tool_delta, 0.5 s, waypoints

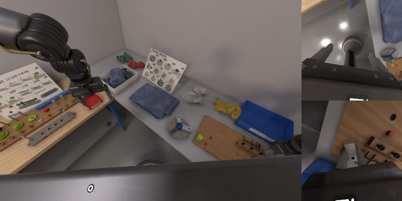R 769 723 122, 0 100 0, -100 0 -5, 26. L -259 392 293, 0 100 0, 96 0 28, 110. Base. Camera 761, 0 80 60, 100 0 0

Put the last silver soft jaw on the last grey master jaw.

R500501474500500500474 L500500500 B500500500
